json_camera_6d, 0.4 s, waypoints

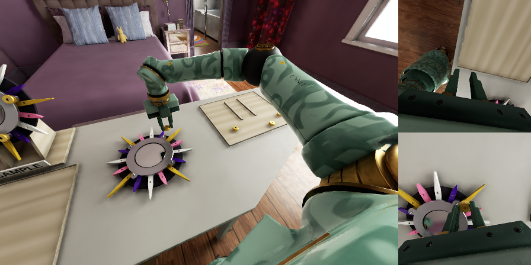R -129 -26 563, 1 69 72, 90 -32 29, 24. L -382 234 197, 1 70 71, -37 -66 65, 24. Base. Head -37 46. Camera 467, 0 -69 -72
{"right": {"position": [-0.129, -0.026, 0.563], "rotation": [-0.435, -0.649, 0.625, 0.901, -0.323, 0.291], "gripper": 0.024}, "left": {"position": [-0.382, 0.234, 0.197], "rotation": [-0.931, 0.265, -0.253, -0.366, -0.662, 0.654], "gripper": 0.024}, "base": [0.000, 0.000, 0.000], "head": [-0.645, 0.804]}

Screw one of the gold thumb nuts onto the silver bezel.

{"right": {"position": [-0.147, -0.008, 0.560], "rotation": [-0.622, -0.566, 0.541, 0.783, -0.455, 0.424], "gripper": 0.016}, "left": {"position": [-0.382, 0.234, 0.197], "rotation": [-0.931, 0.265, -0.253, -0.366, -0.663, 0.653], "gripper": 0.024}, "base": [0.000, 0.000, 0.000], "head": [-0.644, 0.804]}
